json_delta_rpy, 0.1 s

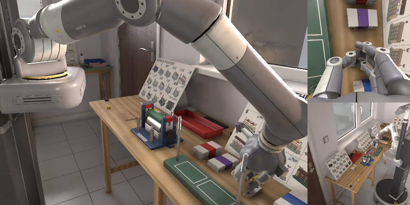R 640 -237 41, 8 45 -89, 97 17 18, 0, tips 0 -7 174, 30 -3 174, 0 10 179, -30 -5 172. Base. Camera 236 -723 463, 21 92 -32, 98 -22 2

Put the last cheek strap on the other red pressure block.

{"arm": {"position": {"x": -4.0, "y": 4.2, "z": 0.0}}}
